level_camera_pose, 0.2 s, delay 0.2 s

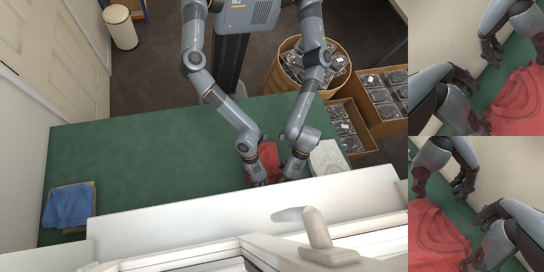R 235 907 181, 4 100 -1, 46 -3 -89, 64, tips 17 7 124, 27 87 124, 6 87 124, -16 87 121. L 347 906 187, -5 100 -3, 27 4 96, 55, tips 17 -11 124, 27 -82 125, 6 -82 125, -16 -82 121. Base. Camera 974, 1 93 38, 100 -1 0
R559727295504600499546497411064t500500500i500500500m500500500r500500500 L587726297495600497527504596055t500500500i500500500m500500500r500500500 B500500500

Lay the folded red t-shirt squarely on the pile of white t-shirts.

R559729297503600504547502412064 L586729298494600503527499596055t500501500
